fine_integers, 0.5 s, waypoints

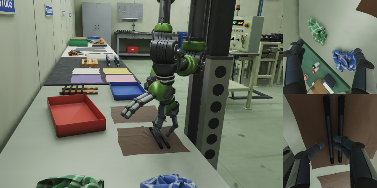R 207 277 846, 14 0 -99, 99 1 14, 22, tips 0 -21 146, 12 17 146, -12 17 146. L 355 511 1003, 53 20 -82, -77 -28 -57, 126, tips 0 75 145, 12 -74 147, -12 -74 147. Base. Camera 523 1224 1316, -21 -94 -29, -98 21 4
20673,27684,84595,21406,21519,1558,2173,0,-2148,14644,1151,1738,14645,-1152,1732,14644,35482,51105,100293,-21360,14892,-4637,12610,0,7519,14543,1152,-7408,14653,-1151,-7408,14653,0,0,0

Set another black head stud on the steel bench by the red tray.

20437,27608,87641,21282,21381,1830,1869,0,-1881,14623,1151,1680,14619,-1151,1674,14619,35475,51065,100329,-21346,14888,-4628,12610,0,7520,14542,1151,-7410,14652,-1152,-7410,14652,2,-4,0
